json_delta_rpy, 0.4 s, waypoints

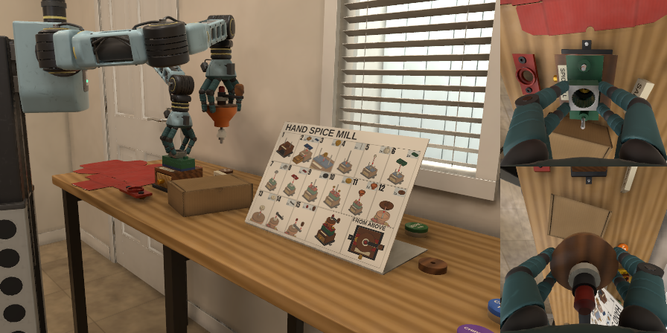R 490 -157 302, 0 0 -100, 92 39 0, 76, tips 19 -45 131, 19 47 131, -19 47 131, -19 -45 131. L 404 99 137, -8 3 -100, 92 39 -6, 38, tips 18 27 130, 19 -27 131, -19 -27 131, -19 27 131. Base. Camera 148 -1403 406, 32 92 -21, 95 -33 1

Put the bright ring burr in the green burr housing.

{"right": {"position": {"x": -0.2, "y": 0.2, "z": 1.3}, "rotation": {"roll": 0.0, "pitch": -0.1, "yaw": 0.0}, "grip": 0.55, "thumb": {"thumb_x": -0.9, "thumb_y": 28.5, "thumb_z": -3.1}, "index": {"index_x": 5.0, "index_y": -44.0, "index_z": -9.0}, "middle": {"middle_x": 5.0, "middle_y": -42.0, "middle_z": -9.0}, "ring": {"ring_x": 5.0, "ring_y": 40.0, "ring_z": -9.0}}, "left": {"position": {"x": 1.8, "y": -0.6, "z": -1.8}, "rotation": {"roll": -0.7, "pitch": -1.9, "yaw": 0.0}, "grip": 0.20, "thumb": {"thumb_x": 0.0, "thumb_y": -15.9, "thumb_z": -4.5}, "index": {"index_x": 0.0, "index_y": 26.1, "index_z": -8.7}, "middle": {"middle_x": 0.0, "middle_y": 24.4, "middle_z": -8.5}, "ring": {"ring_x": 0.0, "ring_y": -25.0, "ring_z": -8.8}}, "base": {"forward": 0.0, "left": -0.1, "turn_left": 0.0}}
